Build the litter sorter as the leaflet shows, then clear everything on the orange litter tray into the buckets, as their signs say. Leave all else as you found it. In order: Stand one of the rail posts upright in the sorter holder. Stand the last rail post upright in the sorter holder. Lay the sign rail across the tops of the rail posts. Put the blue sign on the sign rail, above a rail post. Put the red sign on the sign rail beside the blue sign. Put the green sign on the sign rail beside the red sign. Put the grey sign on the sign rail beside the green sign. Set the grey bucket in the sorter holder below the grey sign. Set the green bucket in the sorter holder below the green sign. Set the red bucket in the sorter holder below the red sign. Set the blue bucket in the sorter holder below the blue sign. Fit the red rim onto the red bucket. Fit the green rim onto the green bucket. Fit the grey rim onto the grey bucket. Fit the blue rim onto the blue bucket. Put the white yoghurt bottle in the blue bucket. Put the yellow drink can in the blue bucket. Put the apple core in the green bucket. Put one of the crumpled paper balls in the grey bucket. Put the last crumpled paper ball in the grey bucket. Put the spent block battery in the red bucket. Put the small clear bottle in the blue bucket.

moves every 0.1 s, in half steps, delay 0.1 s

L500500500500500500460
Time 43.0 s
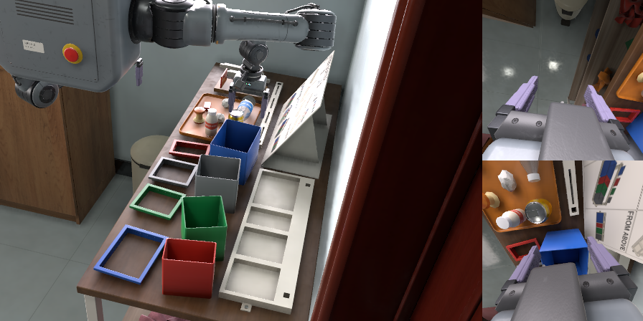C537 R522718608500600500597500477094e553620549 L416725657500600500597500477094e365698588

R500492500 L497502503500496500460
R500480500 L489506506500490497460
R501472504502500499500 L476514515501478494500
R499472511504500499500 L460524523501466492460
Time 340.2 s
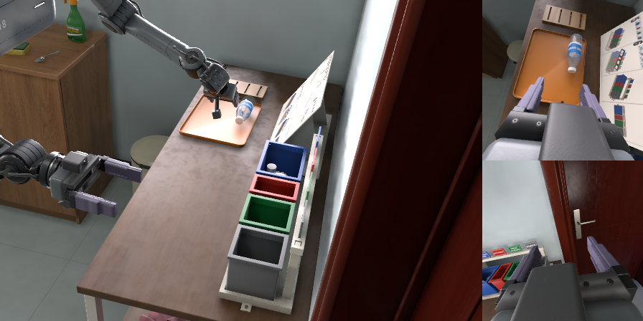C537 R460658431596504471471500404094e318661447 L506720627517572567597500475071e420653631

L549544571502502499500
L536532553
L524522535
L514514520
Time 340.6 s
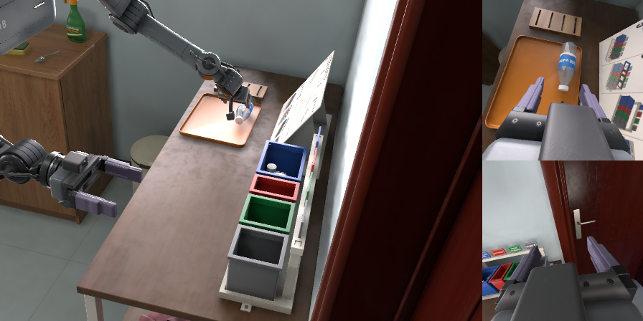C537 R460658431596504471471500404094e318661447 L516729643518571568597501474071e428651628

L509508511
hold
L501502502
hold
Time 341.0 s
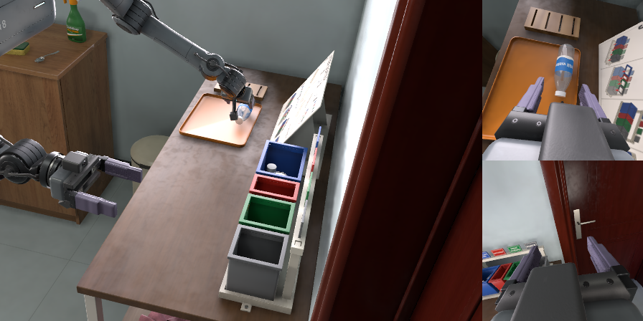C537 R460658431596504471471500404094e318661447 L519731646518571568597500474071e430651627

L500500500502500499500
hold
hold
hold
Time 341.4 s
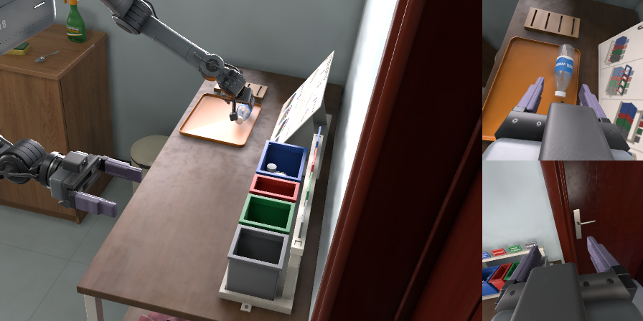C537 R460658431596504471471500404094e318661447 L519731646519571568597500474071e430651627

hold
L501500502
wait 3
L502512499
L503526497
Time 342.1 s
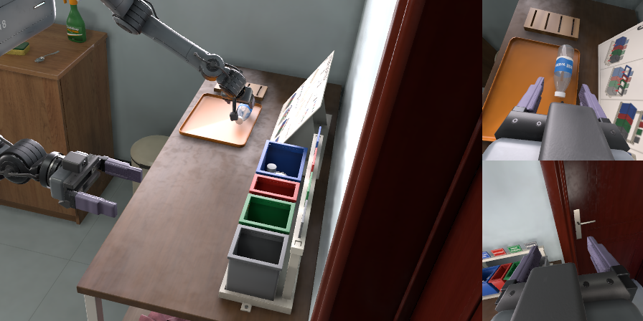C537 R460658431596504471471500404094e318661447 L519731646519571568597500474071e430651627

L505536496
L504544499
L503554500500502500500
L502558499e527508464
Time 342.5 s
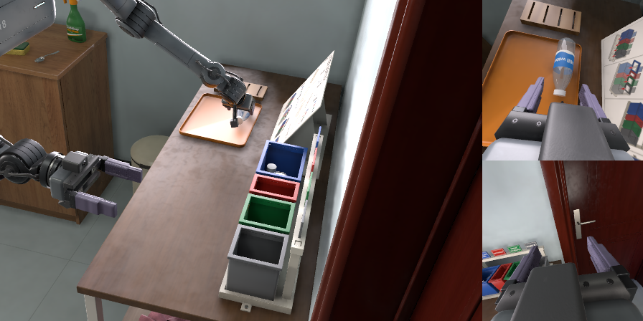C537 R460658431596504471471500404094e318661447 L520739646518570568597500474071e434653623

L499548498e524506467
L500532500e517504473
L499516498
L500504500
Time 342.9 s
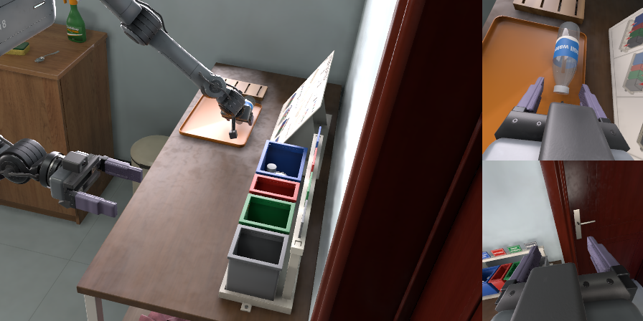C537 R460658431596504471471500404094e318661447 L520749646519570568596500473071e439654615

hold
L500500500498500501494
hold
hold
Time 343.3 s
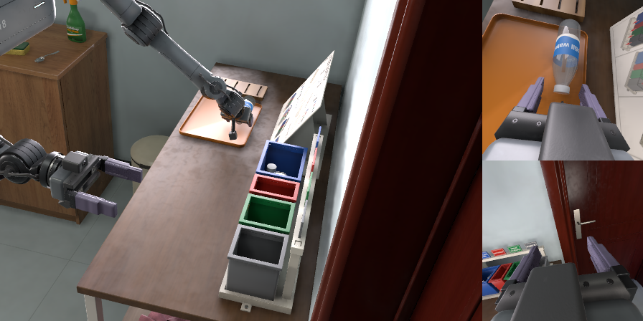C537 R460659431596504471471500404094e318661447 L520750646519571568596500473071e439654615

hold
hold
L500500500500500500494
hold
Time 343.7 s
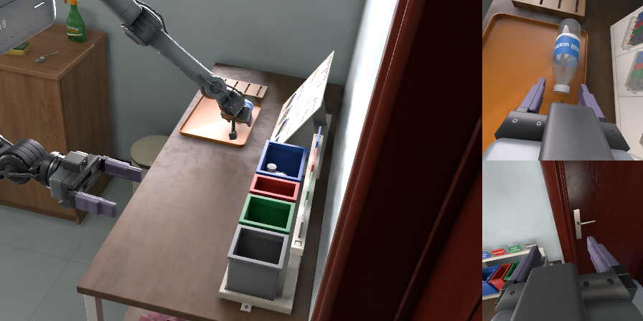C537 R460658431596504471471500404094e318661447 L520750646519571568596500473065e439654615

L500500500500500500494
hold
L500500500500500500494
hold
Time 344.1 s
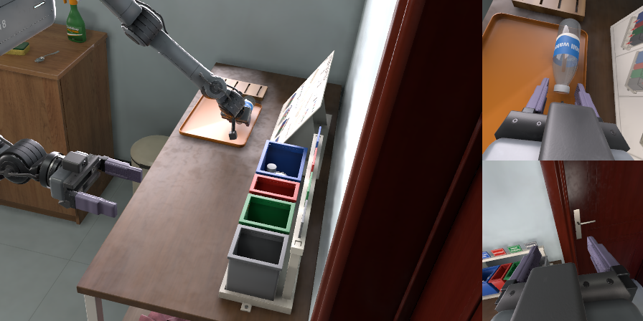C537 R460658431596504471471500404094e318661447 L520750646519571568596500473053e439654615

L500500500500500500494
hold
L500500500500500500494
hold
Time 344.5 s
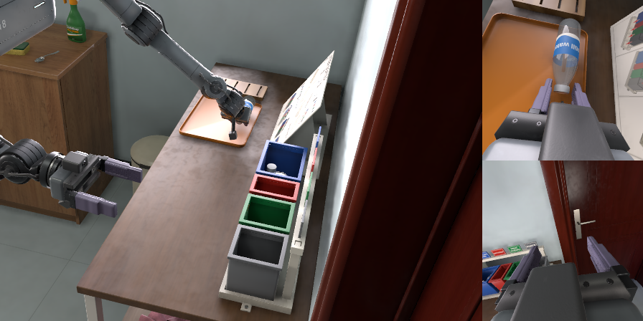C537 R460658431596504471471500404094e318661447 L520750646519571568596500473041e439654615

L500500500500500500494
hold
L500500500500500500494
hold
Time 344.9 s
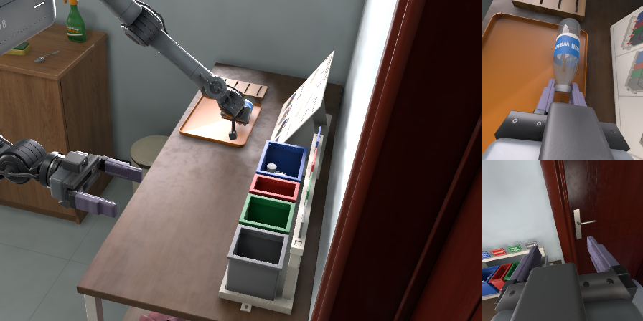C537 R460658431596504471471500404094e318661447 L520750646519571568596500473031e439654615

hold
L500498500
L500490500500500500494
L500478500
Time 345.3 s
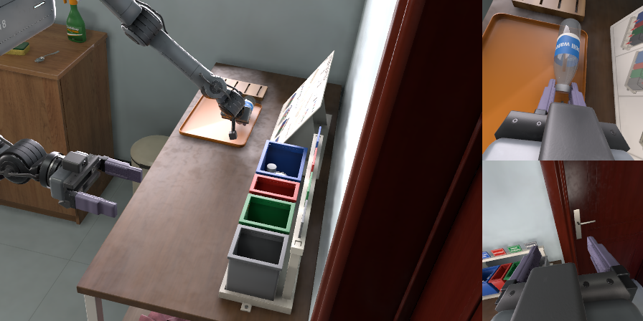C537 R460658431596504471471500404094e318661447 L520749646519571568596500473029e439654615

L501462502
L500452503
L500458503
L500472500
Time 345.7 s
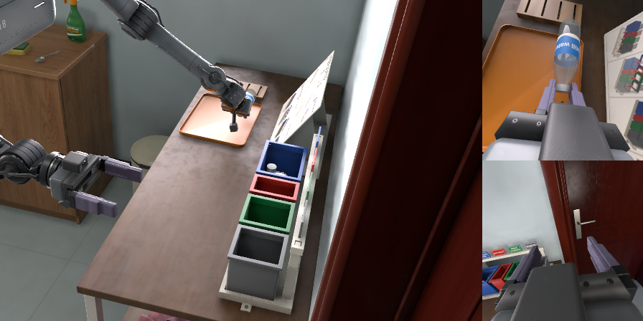C537 R460658431596504471471500404094e318661447 L520741646519571568596500473028e435653621

L500488500
hold
L500500500
hold
hold
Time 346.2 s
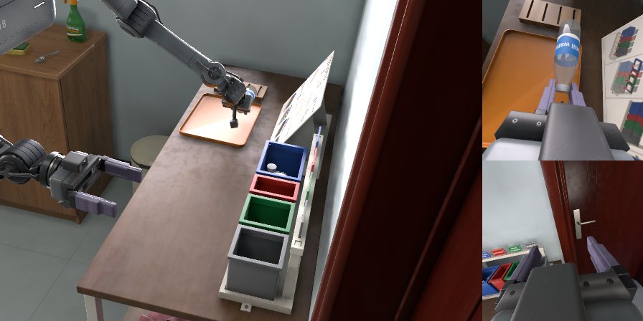C537 R460658431596504471471500404094e318661447 L520738646519571568596500473028e434652623

hold
L509494495497494500500
L521486491491488502500
L544478481481480503500
L561472473473470505500
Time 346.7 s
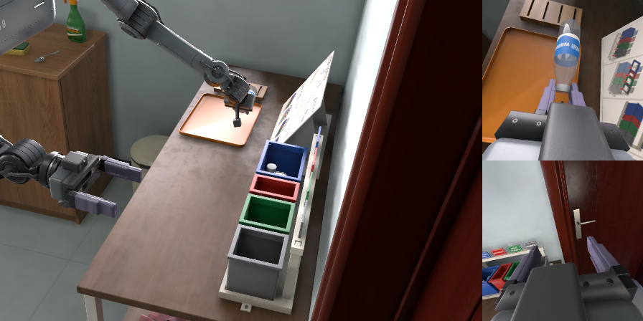C537 R460659431596504471471500404094e318661447 L522737645515573566597500477028e436652621

L571466464464464504500
L575462456460460502500
L559456443459458498500
L542446429458458493500
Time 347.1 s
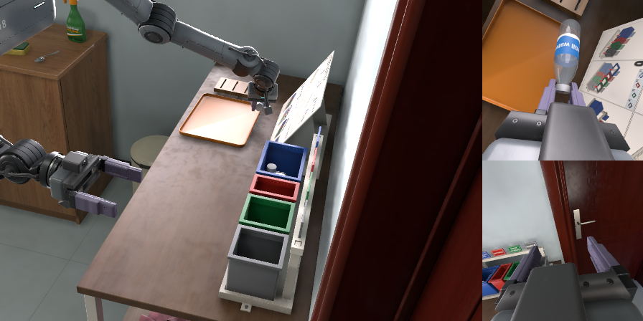C537 R460658431596504471471500404094e318661447 L535731639500586550600500500028e455646605

L516440422457458492500
L502430418459456488500
L486426418463458487500
L476424418464460485500
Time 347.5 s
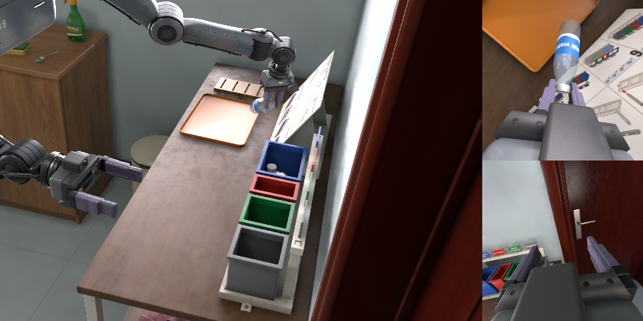C537 R460659431596504471471500404094e318661447 L543716620495599515593499536028e457646599

L471422415466458481500
L470420411468458477500
L476418405468458474500
L486418402470456473500
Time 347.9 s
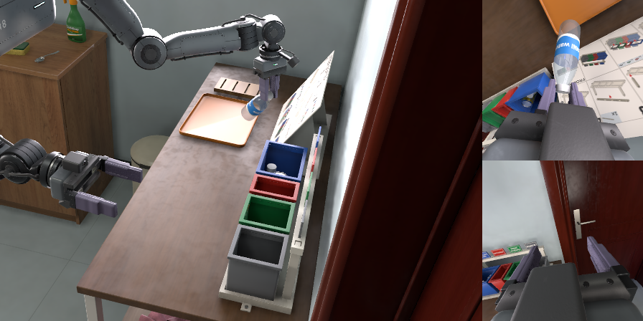C537 R460658431596504471471500404094e318661447 L537698601511599489577499563028e446659582

L506422401472456469500
L525428401476456465500
L548438401479456463500
L564448402482458463500
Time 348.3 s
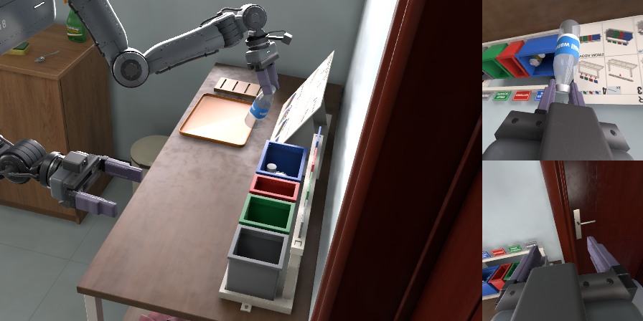C537 R460658431596504471471500404094e318661447 L538682580539589477552500586028e437663562

L563468416486464467500
L551488437491472471500
L532520460496482480500
L513550481498492491500e477508491
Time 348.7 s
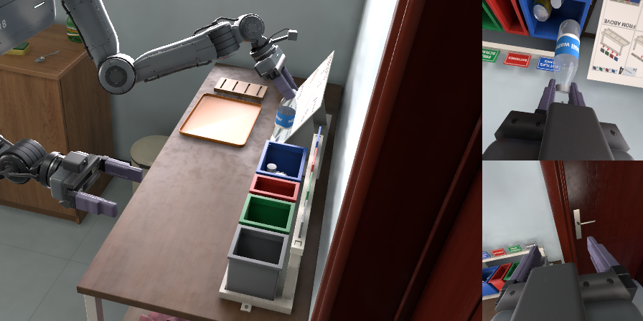C537 R460658431596504471471500404094e318661447 L551674562565574482527500596028e432663554

L504574499e479510499
L503592510e483508501
L502600509e485508507
L500600503e488508510
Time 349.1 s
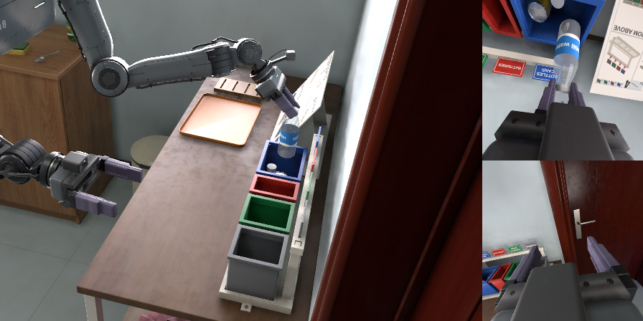C537 R460659431596504471471500404094e318661447 L553689561568571484523500597028e427665553

L498596501e492506509
L498592501e498504510
L498572501
L500546500
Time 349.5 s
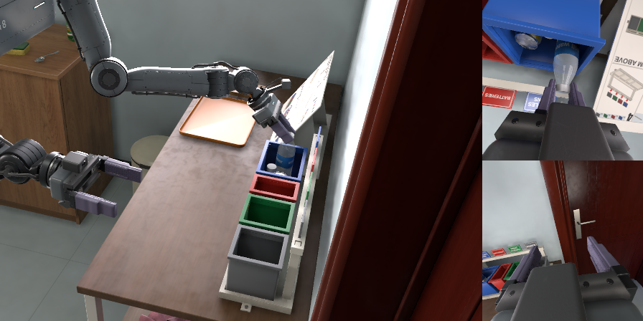C537 R460658431596504471471500404094e318661447 L553711561568571484523500597028e426666555

L500524500
hold
hold
L498504501500500500518
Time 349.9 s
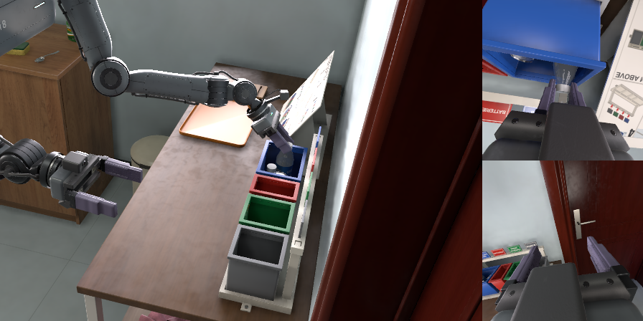C537 R460658431596504471471500404094e318661447 L553717561569571484523500597028e427666556

hold
hold
hold
hold
L502498499
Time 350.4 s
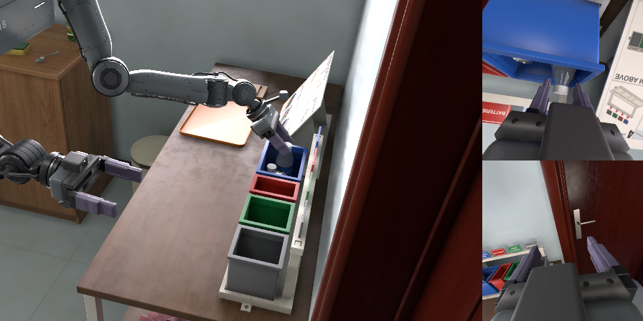C537 R460659431596504471471500404094e318661447 L553718562569571483523500597046e426666556

hold
L500488500
L500476500
L498458501
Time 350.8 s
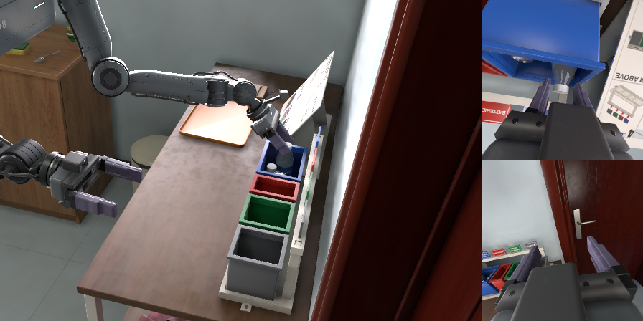C537 R460658431596504471471500404094e318661447 L553717561569571484523500597046e426666556

L497442505500498500540
L488444510500498500540e487506506
L476458515500500500540e477514519
L454470517500500500540e457520520
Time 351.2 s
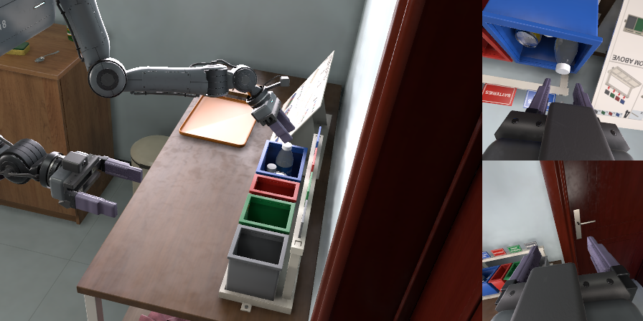C537 R460658431596504471471500404094e318661447 L552706562569571484522500597046e424667555

L431474513500500500540e436522520
L425480510500502500534e432520515
L437486508e442516517
L457490505500500500500e459510513
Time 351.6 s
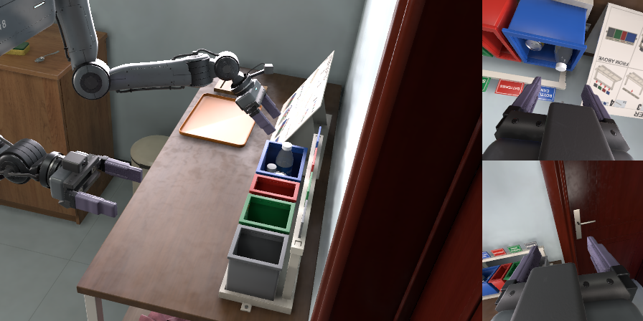C537 R460659431596504471471500404094e318661447 L538700566569571484523500597087e412671559

L474494503e477502504
L486496502
L493498501
hold
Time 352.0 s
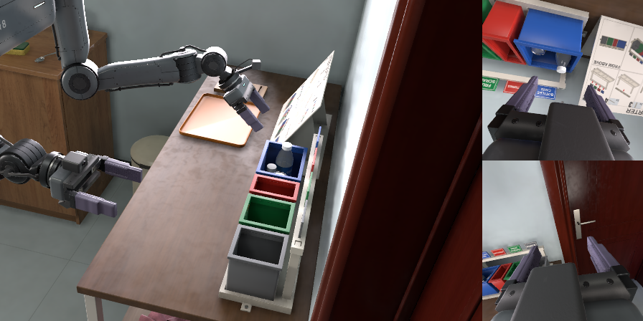C537 R460658431596504471471500404094e318661447 L531698566569571484523500597094e405672561

hold
hold
hold
hold
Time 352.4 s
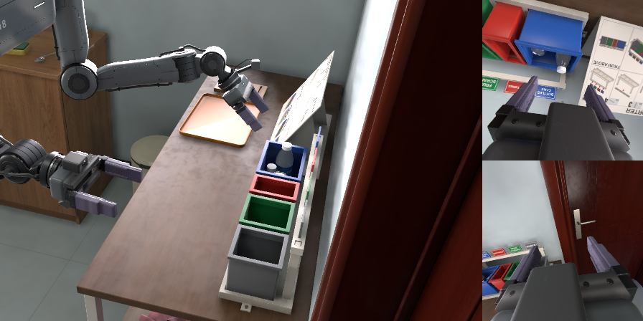C537 R460658431596504471471500404094e318661447 L531698567569571484523500597094e405672560

hold
hold
hold
hold
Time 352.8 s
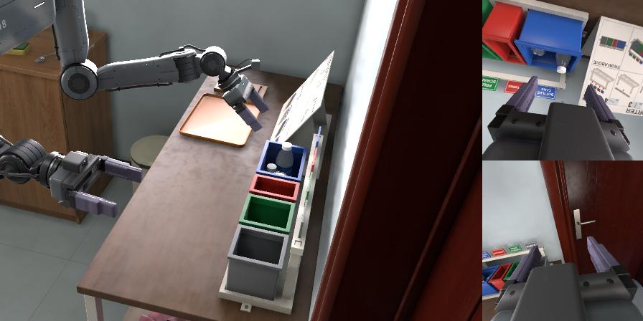C537 R460658431596504471471500404094e318661447 L531698567569571484523500597094e405672560

done
